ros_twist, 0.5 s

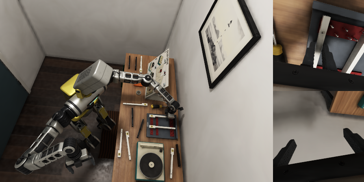R 358 -343 315, 40 -15 -91, 53 84 9, 110. L 577 370 51, 0 0 -100, 55 -84 1, 17. Base. Camera 581 -343 1404, -23 47 -85, 80 59 11

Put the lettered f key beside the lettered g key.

right_twist: {linear: {x: 0.000, y: 0.000, z: 0.000}, angular: {x: 0.00, y: 0.00, z: 0.00}}
right_gripper: {position: 0.110}
left_twist: {linear: {x: -0.098, y: -0.025, z: 0.079}, angular: {x: 0.04, y: -0.07, z: -0.83}}
left_gripper: {position: 0.025}
cmd_vel: {linear: {x: 0.000, y: 0.000}, angular: {z: 0.000}}
